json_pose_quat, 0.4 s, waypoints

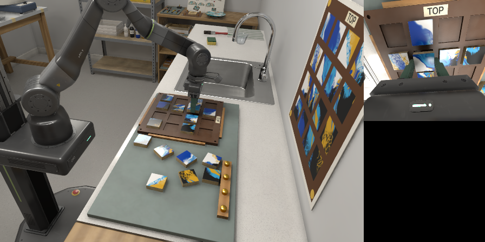R 592 222 59, -1 0 -100, -2 -100 0, 51. Base. Camera 676 -714 642, -11 81 -58, 98 17 5
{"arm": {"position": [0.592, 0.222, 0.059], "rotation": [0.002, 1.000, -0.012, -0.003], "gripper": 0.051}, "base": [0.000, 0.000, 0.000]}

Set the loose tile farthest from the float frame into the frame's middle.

{"arm": {"position": [0.592, 0.223, 0.047], "gripper": 0.040}}
